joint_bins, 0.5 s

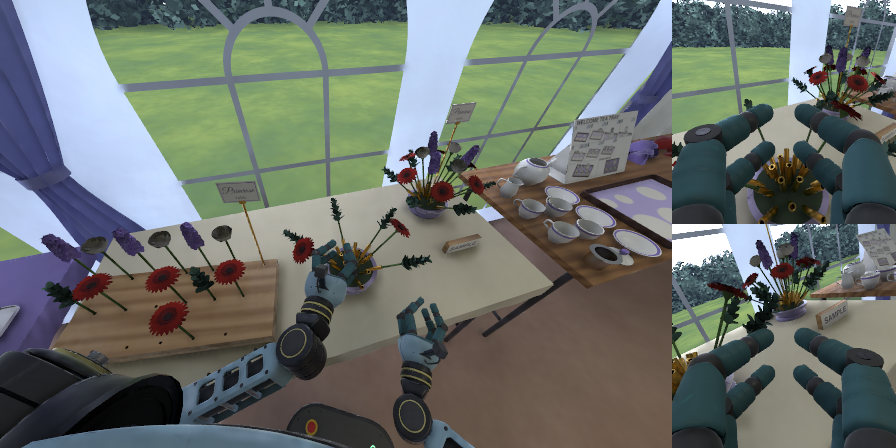R joints -7 34 -61 111 96 70 28, 407 -131 136, 99 -10 -1, -10 -96 -27, 16, tips 18 -16 132, 19 16 132, -19 16 131, -19 -16 131. L joints -12 26 -46 133 113 53 -20, 436 89 258, 100 -5 -4, -5 -100 1, 16, tips 19 16 131, 19 -17 132, -19 -16 131, -19 16 132. Torso joints 740. Base. Camera 129 20 682, 67 17 -72, 24 -97 0

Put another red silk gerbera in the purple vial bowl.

128 128 128 128 128 128 128 37 128 128 128 128 128 128 128 128 128 128 128 128 126 133 129 132 127 126 129 39 128 128 128 128 128 128 128 128 128 128 128 128 128 128 128 128
